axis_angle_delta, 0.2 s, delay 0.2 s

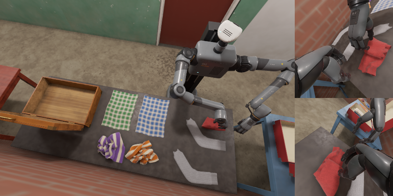R 471 166 859, -2 -13 -99, 10 99 -13, 28, tips 17 24 124, 26 69 125, 6 69 124, -15 69 121. L 482 310 901, 0 0 -100, -87 48 0, 40, tips 17 -18 123, 26 -75 124, 6 -75 124, -15 -75 121. Base. Camera 830 -405 1999, -39 -4 -92, -16 99 3

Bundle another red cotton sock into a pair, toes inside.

right position: 0.0 -1.4 1.0; rotation: 0.98 -0.13 0.14 8.0; thumb: 0.0 0.0 0.0; index: 0.0 0.0 0.0; middle: 0.0 0.0 0.0; ring: 0.0 0.0 0.0
left position: 0.0 0.0 0.0; thumb: 0.0 0.0 0.0; index: 0.0 0.0 0.0; middle: 0.0 0.0 0.0; ring: 0.0 0.0 0.0
base: 0.0 0.0 0.0
